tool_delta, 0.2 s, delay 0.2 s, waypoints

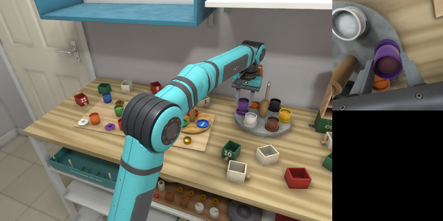R 305 560 854, 0 100 0, -89 0 46, 44. Camera 641, -3 57 82, 100 6 0

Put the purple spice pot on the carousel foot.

R500500516500499501490
